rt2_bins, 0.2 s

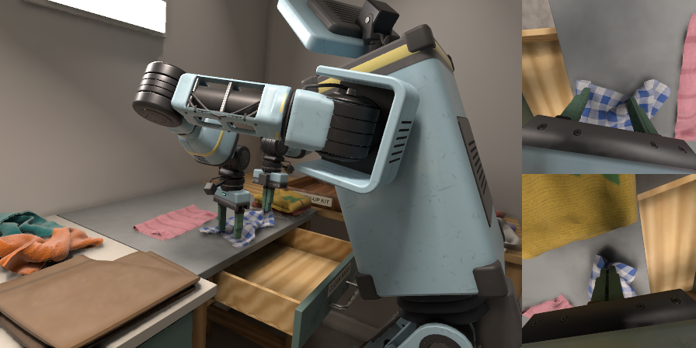R 428 -110 870, -1 11 -99, -100 5 1, 2. L 413 97 850, 0 0 -100, 97 -26 0, 66. Base. Camera -157 792 1192, 55 -81 -19, -82 -57 7

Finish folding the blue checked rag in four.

0 128 128 128 128 128 128 248 126 128 124 129 128 125 117 128 128 128
